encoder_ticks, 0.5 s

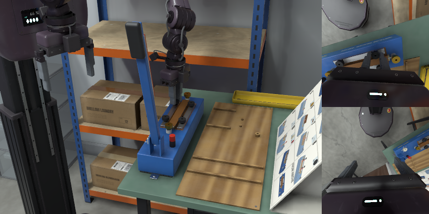R joints 151 13 -119 139 -37 31 -145, 267 -32 325, 0 0 -100, 0 100 0, 110. L joints 36 105 -86 130 -42 -18 115, 203 398 88, 0 0 -100, -13 99 0, 24. Torso joints 832. Base. Camera 1037 -448 676, -65 60 -46, 69 72 -3
3771,2192,691,3624,1630,2403,399,110,2454,3241,1074,3524,1566,1840,3352,24,832,0,0,2048

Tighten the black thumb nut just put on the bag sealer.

3770,2191,691,3624,1630,2403,400,110,2385,3243,1131,3525,1582,1845,2584,13,832,0,0,2048
